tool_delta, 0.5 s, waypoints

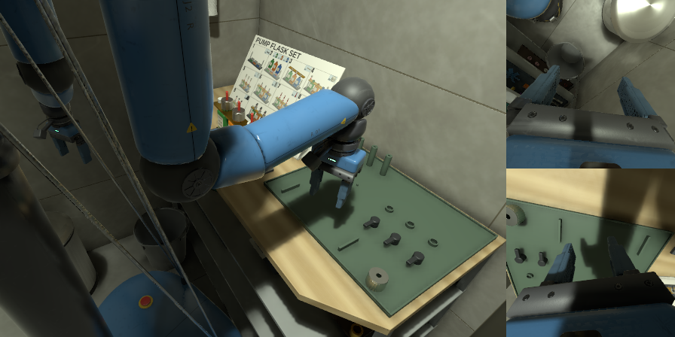R 174 450 496, -1 100 1, -79 -1 61, 53. L -579 608 842, 0 100 0, -92 0 40, 94. Base. Camera 1290, 2 61 79, 100 -2 0

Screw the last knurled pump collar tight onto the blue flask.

R548377541501500426500 L500500500 B500500500
